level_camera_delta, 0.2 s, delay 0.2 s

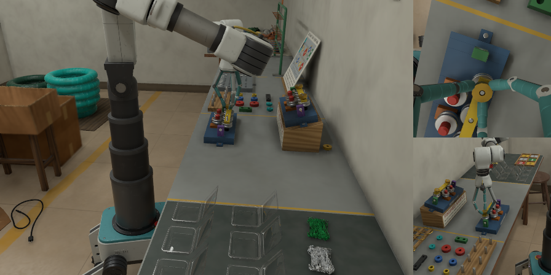R 91 460 1288, 0 100 1, 95 0 -32, 22, tips 0 -17 198, 15 8 198, -15 9 198. Base. Camera 544, 0 42 91, 100 0 0

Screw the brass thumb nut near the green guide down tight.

R499500498500575500485t500520493i473487488m526483488 B500500500
